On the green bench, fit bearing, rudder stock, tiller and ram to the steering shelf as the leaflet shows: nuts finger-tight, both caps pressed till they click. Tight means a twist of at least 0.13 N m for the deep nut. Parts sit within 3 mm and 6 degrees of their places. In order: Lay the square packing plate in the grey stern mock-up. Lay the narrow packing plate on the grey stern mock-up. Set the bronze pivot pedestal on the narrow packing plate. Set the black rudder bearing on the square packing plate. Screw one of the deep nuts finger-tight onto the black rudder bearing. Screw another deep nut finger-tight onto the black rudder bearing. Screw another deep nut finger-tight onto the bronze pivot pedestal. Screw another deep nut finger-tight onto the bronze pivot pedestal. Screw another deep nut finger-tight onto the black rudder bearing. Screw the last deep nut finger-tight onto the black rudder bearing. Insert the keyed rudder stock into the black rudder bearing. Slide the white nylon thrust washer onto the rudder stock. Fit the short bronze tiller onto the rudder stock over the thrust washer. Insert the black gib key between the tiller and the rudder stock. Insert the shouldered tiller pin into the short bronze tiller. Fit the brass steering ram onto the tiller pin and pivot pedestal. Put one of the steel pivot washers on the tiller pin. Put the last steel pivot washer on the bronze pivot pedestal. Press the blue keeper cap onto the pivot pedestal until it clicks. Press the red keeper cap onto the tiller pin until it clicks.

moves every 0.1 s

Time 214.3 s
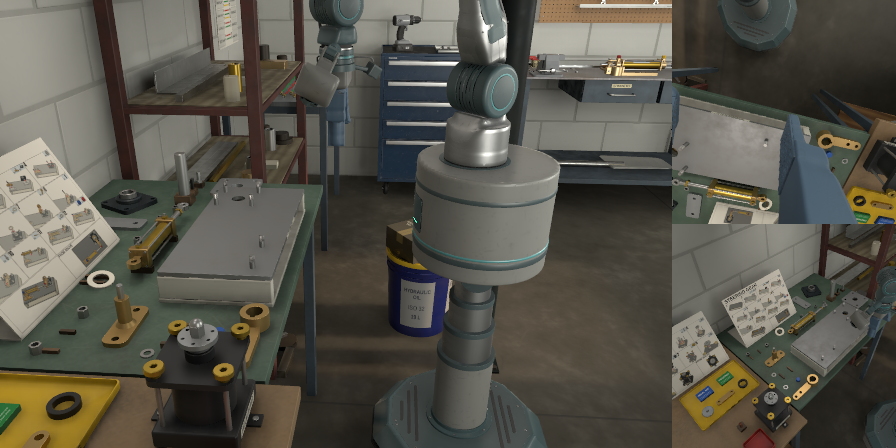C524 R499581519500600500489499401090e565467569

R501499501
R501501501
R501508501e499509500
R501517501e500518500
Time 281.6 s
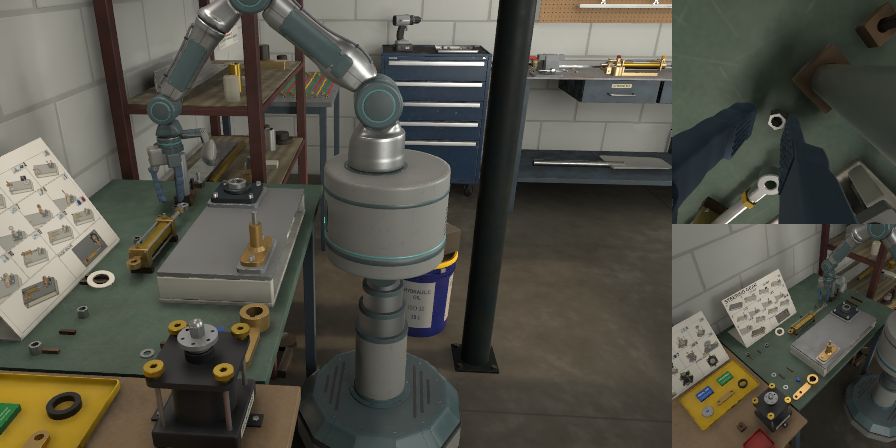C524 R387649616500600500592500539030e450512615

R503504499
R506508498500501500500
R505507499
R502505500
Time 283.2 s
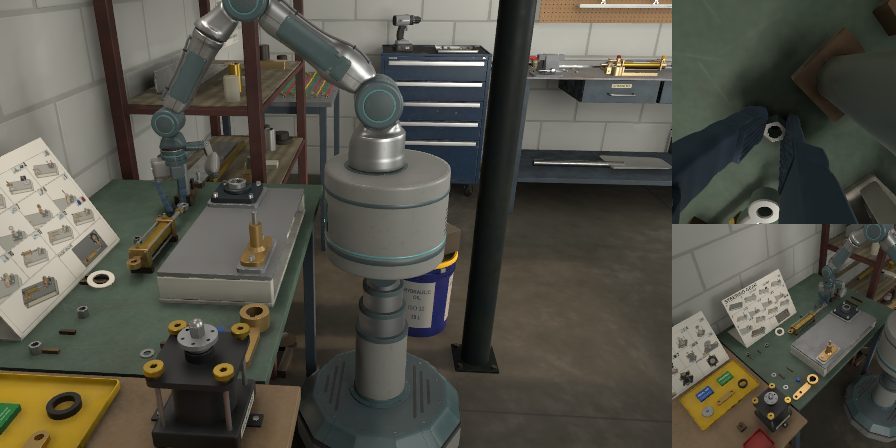C524 R389657615500600500592500539018e447517615

hold
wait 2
R501493500
R502483500
R506466497500498500500
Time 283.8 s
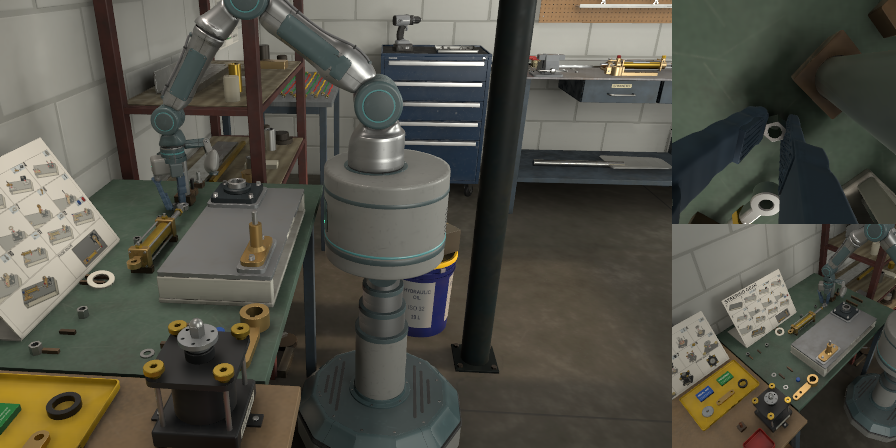C524 R389654615500600500592500539018e448515615

R513456493500494500500
R525459486500489500500
R537470479500484499500
R543478475500482499500
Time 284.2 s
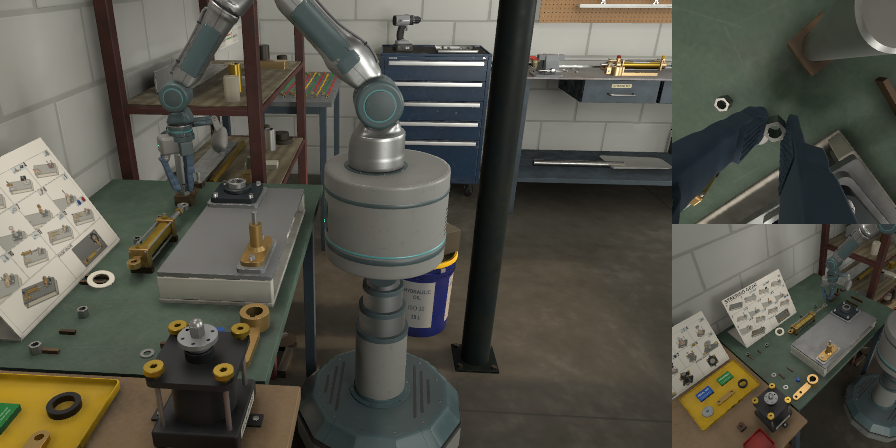C524 R399638609499600501585501553018e462501612

R543481475500481499500
R535482480500485499500
R524483487499490499500
R512490494499495499500
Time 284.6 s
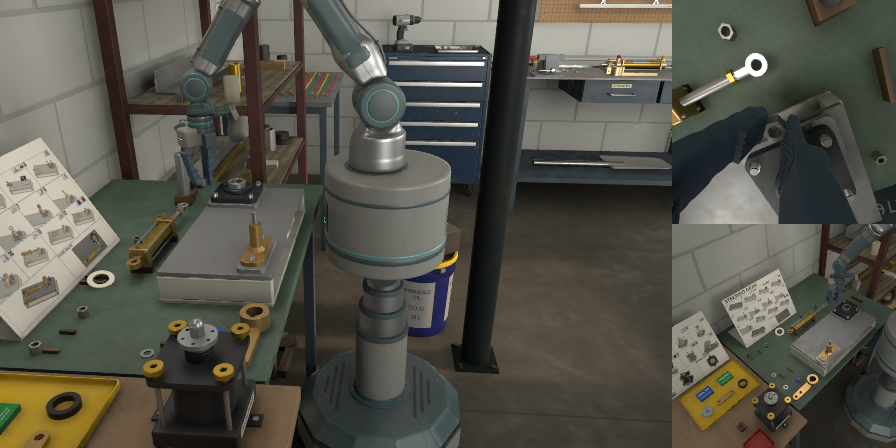C524 R413631601499600501572500569018e474492608

hold
hold
R501499500
R504498502
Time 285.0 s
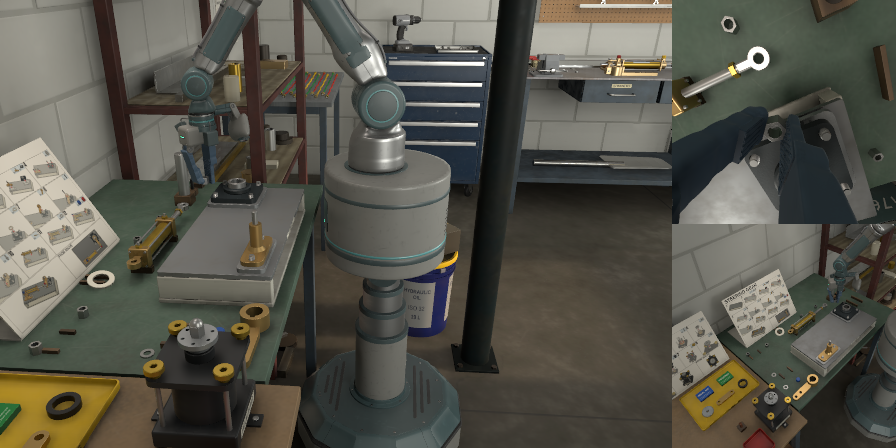C524 R414630600500600500570500571018e475492608

R512499511
R521500520
R525500524
R524500522
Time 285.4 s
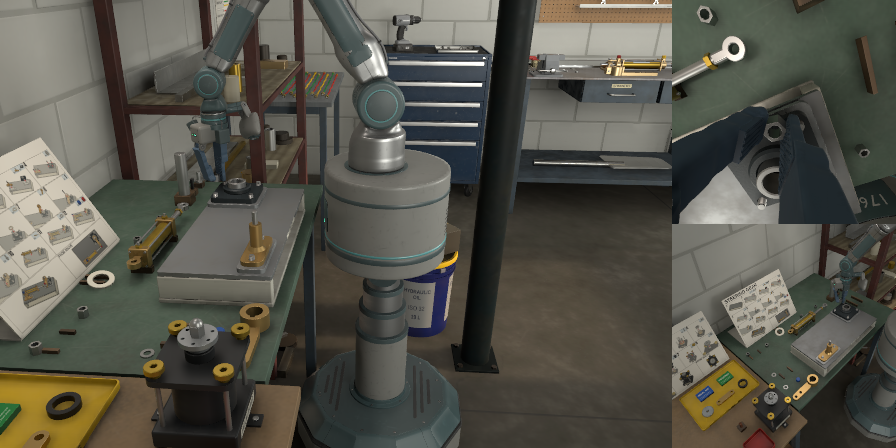C524 R421630607499600500570501571018e479489611

R514500513
R505500504
hold
hold
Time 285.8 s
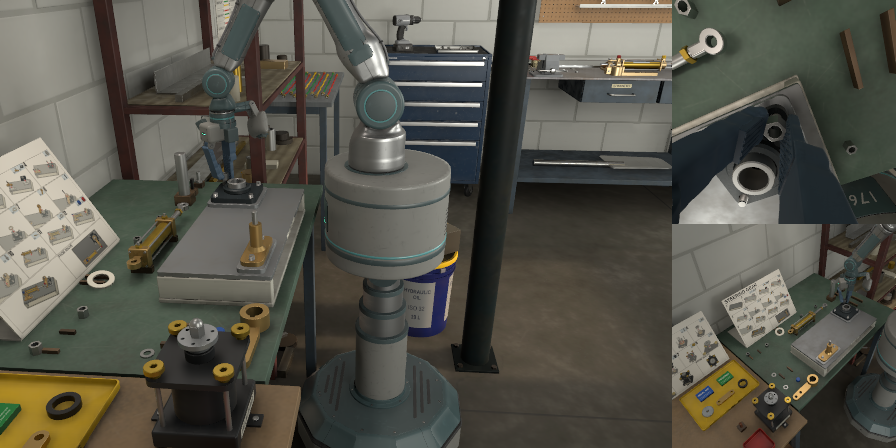C524 R425631610500600500570500571018e480489613

hold
R501501500
R501503500
R501504500
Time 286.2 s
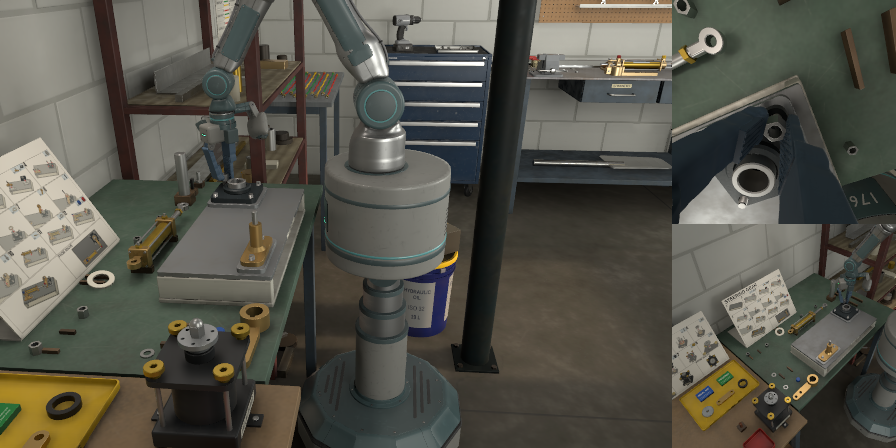C524 R425632610500600500570500571018e480489612

R501503500
R501501500500500499500
R501499500500500500500
hold
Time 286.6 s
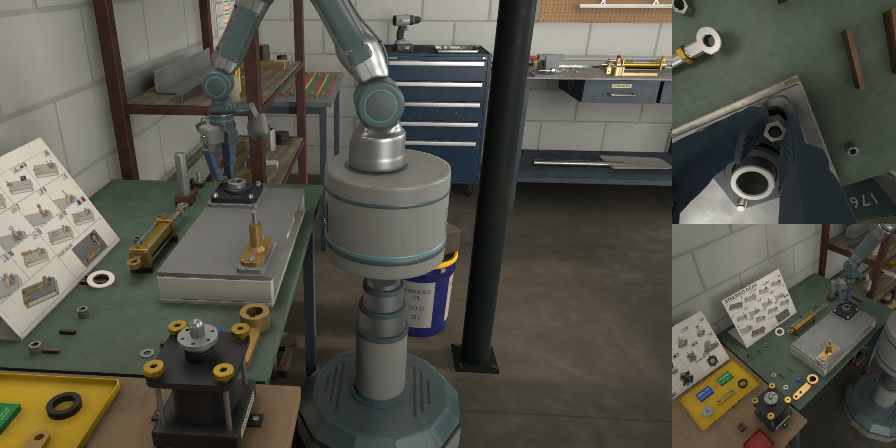C524 R425632611500600500570500571018e479489613

hold
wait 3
R501500499500524500500
R502500497500548500500
R501500496500556500500
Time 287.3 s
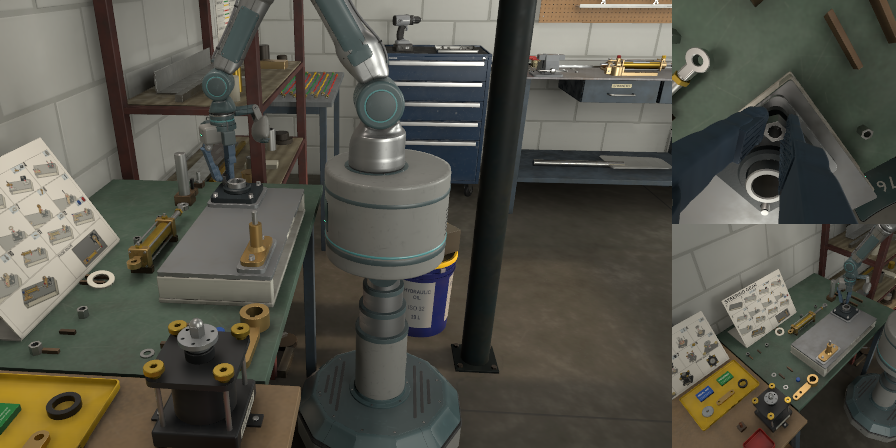C524 R425632610500600500591500542018e479489612

R501500495500557500500
R501500495500558500500
R501500495501558500500
R501500497501557500500
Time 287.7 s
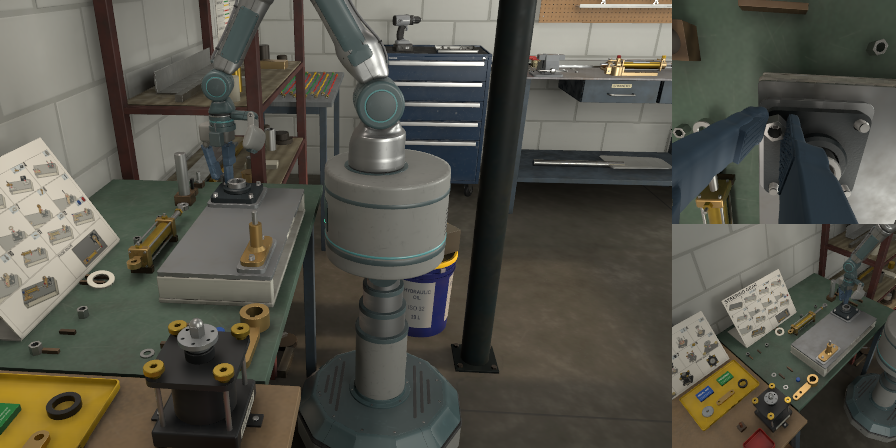C524 R425632608500600500591500458018e479489611

R501500498501557500500
R500500499501558500500
R499500500501558500500
R498500501501558500500
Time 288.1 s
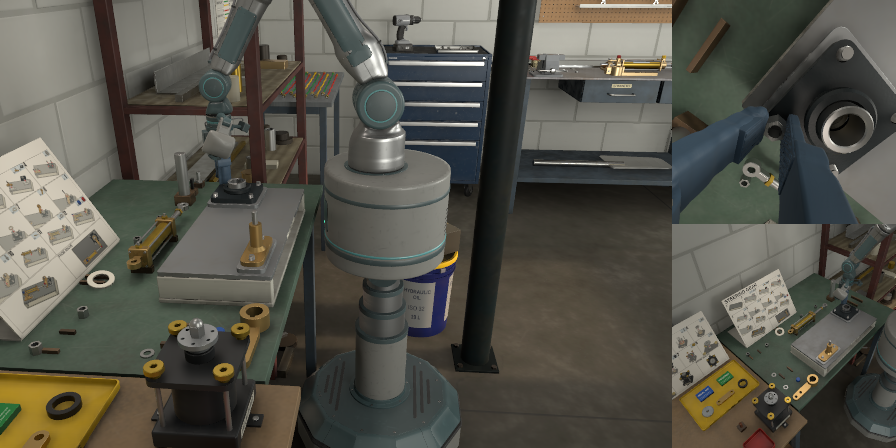C524 R423632607500600499527499404018e478490611

R498500501501558500500
R498500501501557500500
R499499502502557500500
R500499502502558500500
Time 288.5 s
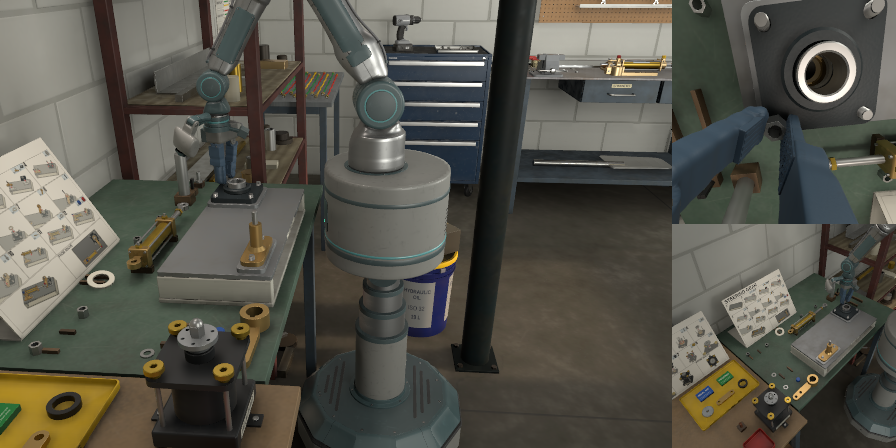C524 R422632607500600499444499417018e477490611

R501499503501558500500
R501499503501558500500
R502499503502558499500
R503499503501558499500
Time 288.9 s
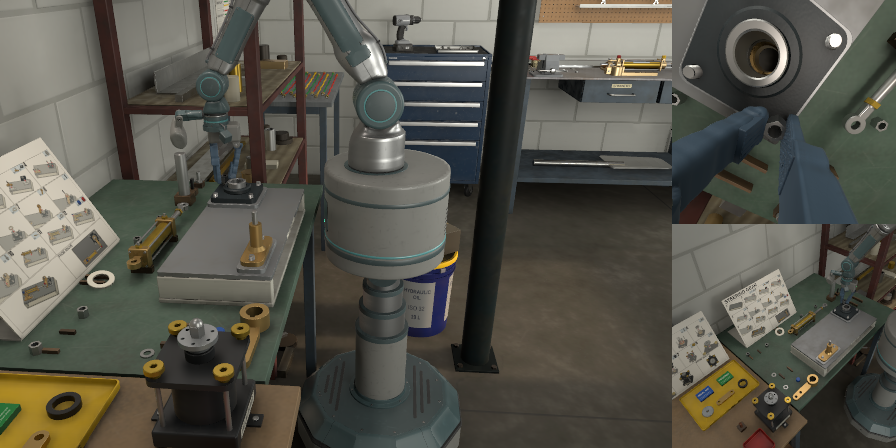C524 R421632609499600499401499489018e477490612

R504499503501558499500
R504499502501558499500
R505499502501557499500
R505497501501557499500
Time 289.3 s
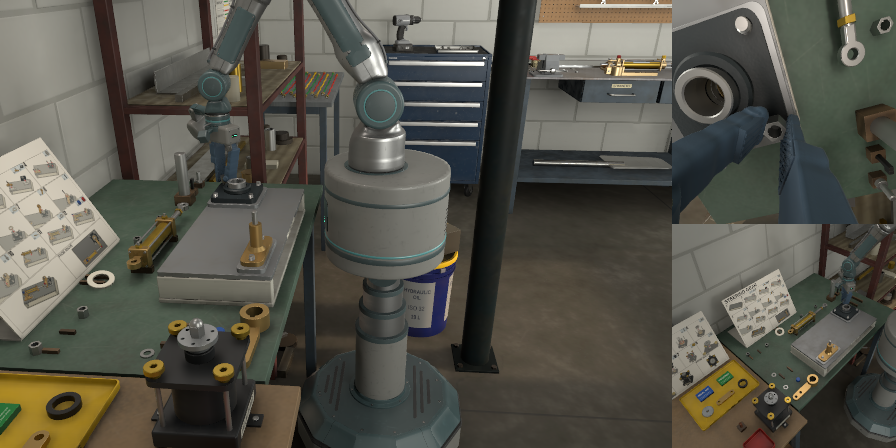C524 R421632611499600500421499561018e478490613

R505496500501554499500
R504495499500534498500
R502495499500512499500
hold
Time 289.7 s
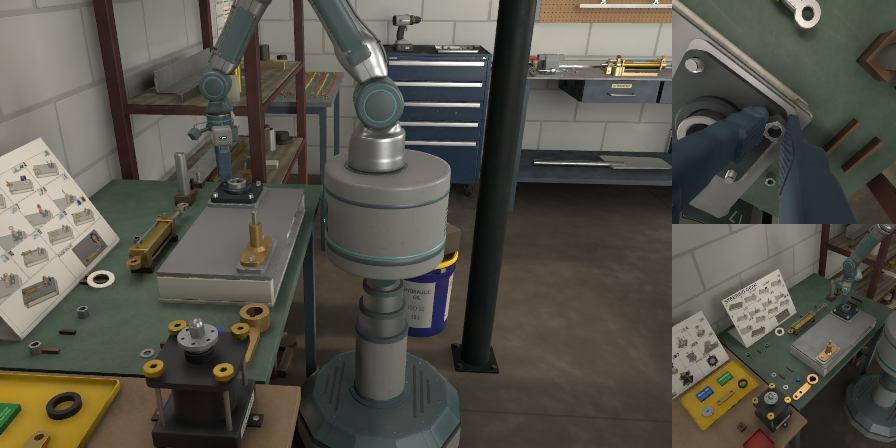C524 R423633611500600500471499596018e478490613

hold
R501499500500500500500
hold
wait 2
R501499500500500500510
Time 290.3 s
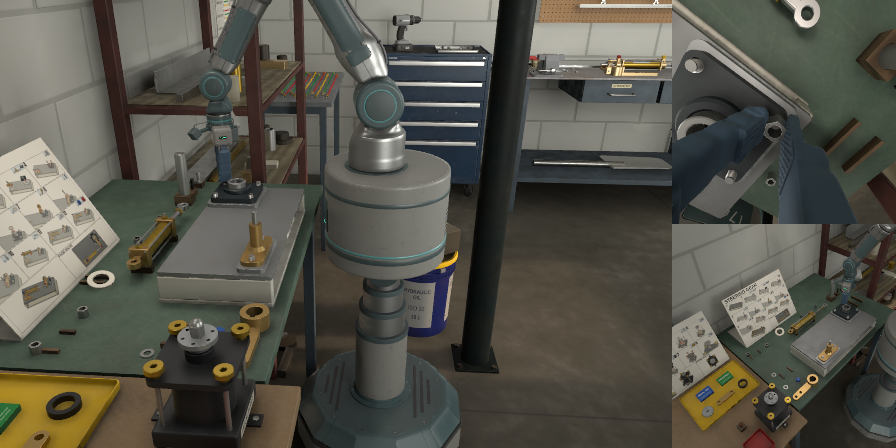C524 R423633611500600500472500596018e478490613

hold
hold
hold
R501499499500498500500
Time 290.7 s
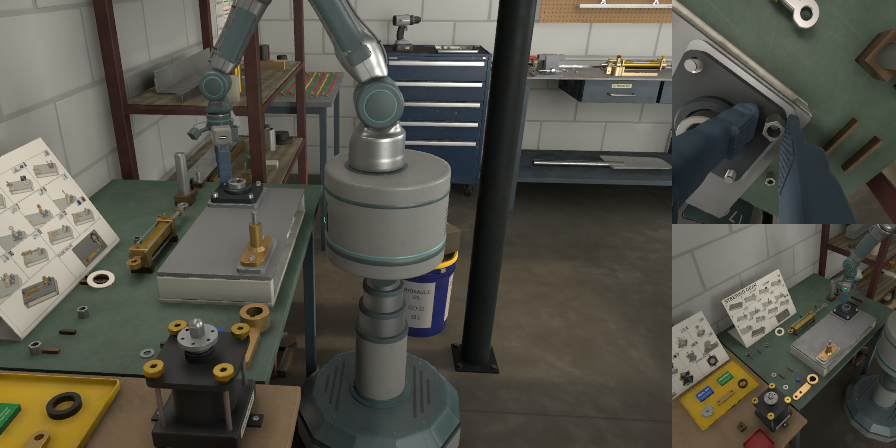C524 R423632612500600500471500596027e478490613

R499499499500480499500
R497498499499458499500
R496497498499445500500
R496495496499442500500
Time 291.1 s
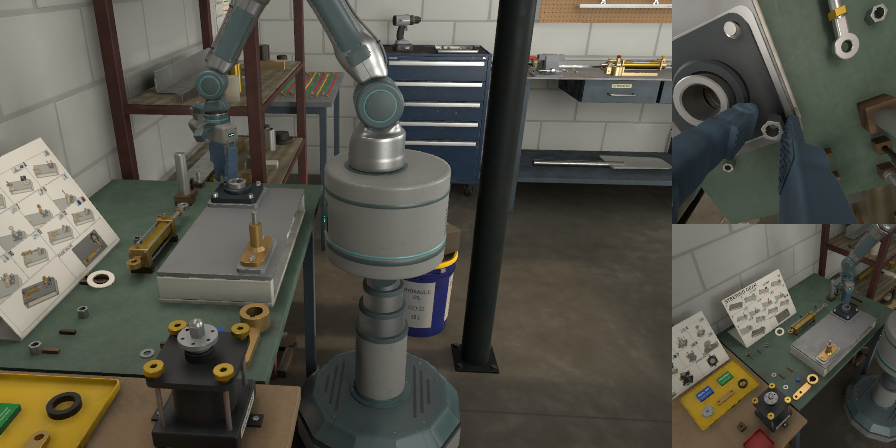C524 R421632611501600500420500559028e477490613

R498495495499443500500
R499497494499443500500
R500499494500443501500
R502499494499443501500
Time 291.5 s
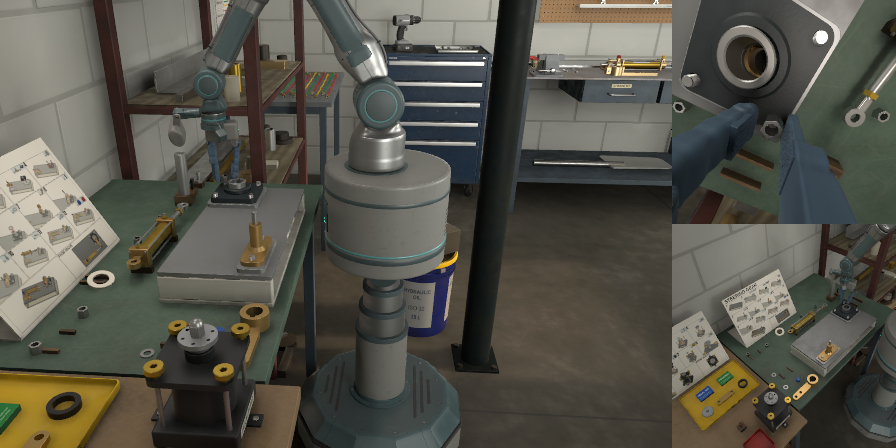C524 R420631608500600501403500477028e477490611

R504499495499442500500
R504499495499442500500
R505499496499443500500
R507499497499443500500
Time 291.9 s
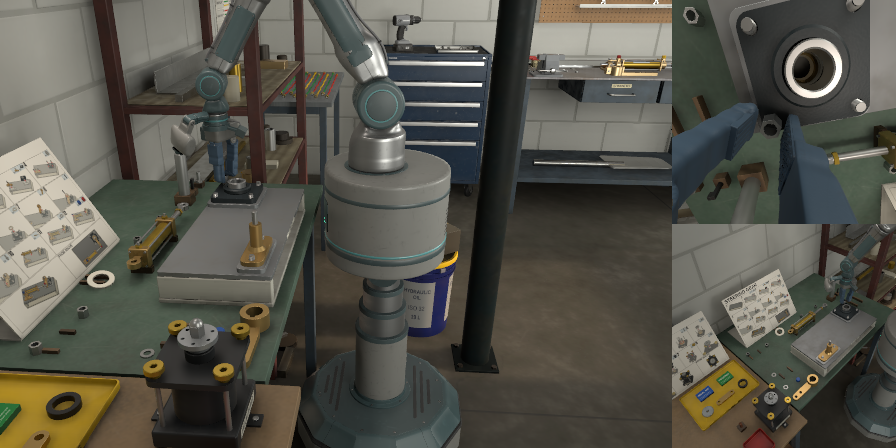C524 R421631606500600500446500416028e478490610

R508499499500443500500
R507498500500443500500
R507499501499443499500
R507499502499443499500
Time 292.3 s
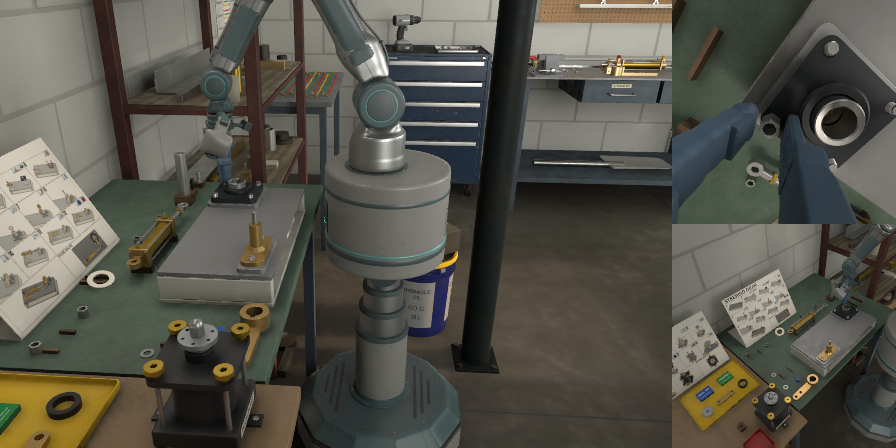C524 R424631606500600500529500404028e480489610

R506499504499442500500
R505499505499442500500
R504499506500443500500
R503499506500443500500
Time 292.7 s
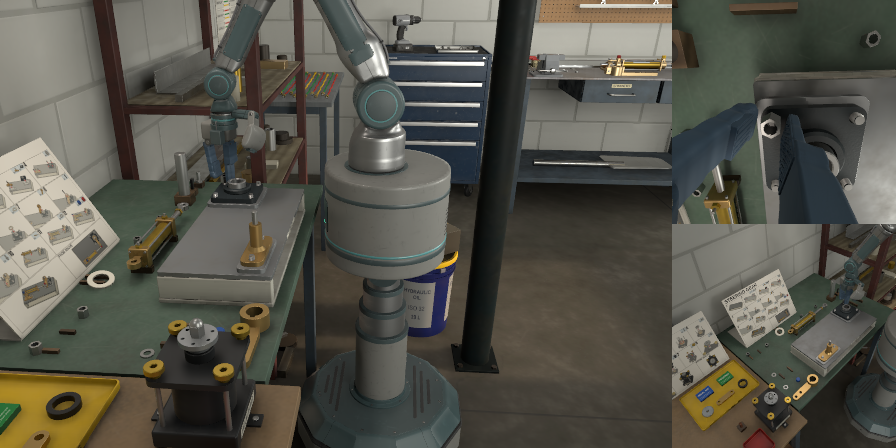C524 R426631608499600500596501471028e481488612

R502500506500443500500
R501502506500443500500
R499502505500442500500
R496500504500444500472
